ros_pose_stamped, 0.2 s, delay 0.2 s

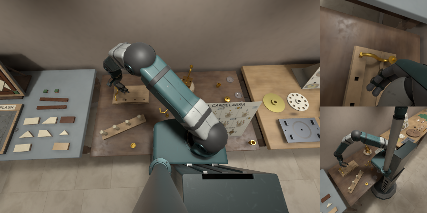R 410 411 128, -32 -52 -79, 41 67 -61, 30, tips 15 24 124, 24 69 125, 7 70 125. Base. Head 0 69. Camera -4 173 898, 36 0 -93, 0 -100 0
pose: {position: {x: 0.4101, y: 0.4113, z: 0.1283}, orientation: {x: -0.257, y: -0.910, z: 0.312, w: 0.089}}
gripper: {position: 0.0301}
thumb: {thumb_x: 0.0150, thumb_y: 0.0243, thumb_z: 0.1243}
index: {index_x: 0.0237, index_y: 0.0691, index_z: 0.1254}
middle: {middle_x: 0.0068, middle_y: 0.0697, middle_z: 0.1250}
base: {forward: 0.0000, left: 0.0000, turn_left: 0.000}
head: {pan: 0.000, tilt: 1.200}

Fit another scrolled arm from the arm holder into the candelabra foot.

pose: {position: {x: 0.4072, y: 0.4916, z: 0.1079}, orientation: {x: -0.078, y: -0.945, z: 0.316, w: 0.026}}
gripper: {position: 0.0304}
thumb: {thumb_x: 0.0153, thumb_y: 0.0239, thumb_z: 0.1243}
index: {index_x: 0.0238, index_y: 0.0695, index_z: 0.1254}
middle: {middle_x: 0.0068, middle_y: 0.0696, middle_z: 0.1251}
head: {pan: 0.000, tilt: 1.198}
